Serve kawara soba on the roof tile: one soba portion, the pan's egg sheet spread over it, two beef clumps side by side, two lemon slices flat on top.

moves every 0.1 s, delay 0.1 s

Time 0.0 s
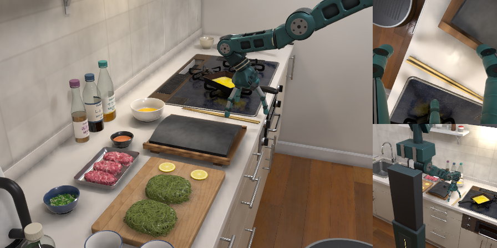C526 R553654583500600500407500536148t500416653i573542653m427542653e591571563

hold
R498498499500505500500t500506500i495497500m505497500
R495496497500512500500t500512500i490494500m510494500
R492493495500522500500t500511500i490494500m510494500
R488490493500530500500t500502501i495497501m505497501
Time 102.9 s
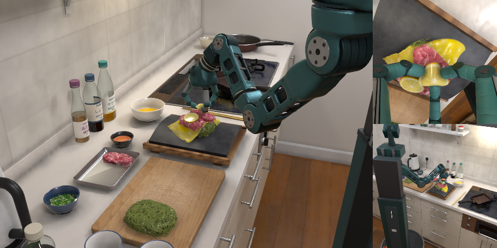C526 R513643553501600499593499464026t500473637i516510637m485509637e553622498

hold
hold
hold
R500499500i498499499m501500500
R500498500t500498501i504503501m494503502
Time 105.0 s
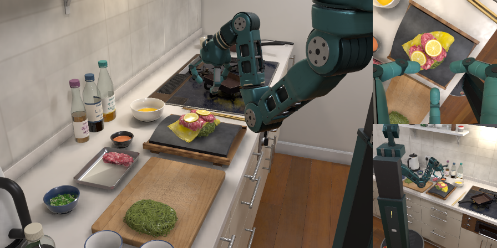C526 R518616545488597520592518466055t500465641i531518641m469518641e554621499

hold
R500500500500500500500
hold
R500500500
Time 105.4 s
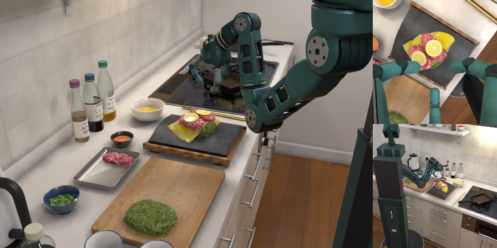C526 R518616545488597520592519466055t500465641i531518641m469518641e554621499

hold
hold
hold
hold
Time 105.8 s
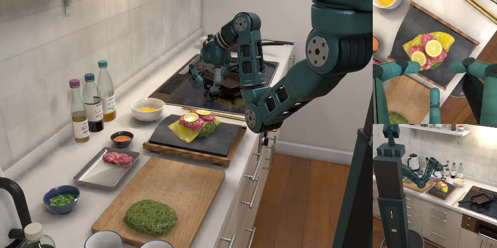C526 R518616545488597520592518466055t500465641i531518641m469518641e554622499

hold
hold
hold
hold
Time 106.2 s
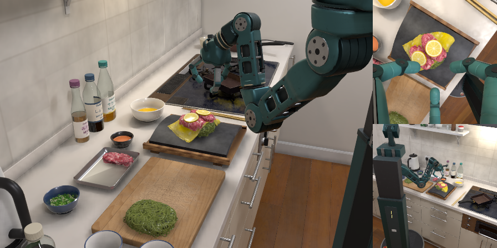C526 R518616545488597520592518466055t500465641i531518641m469518641e554622499

done
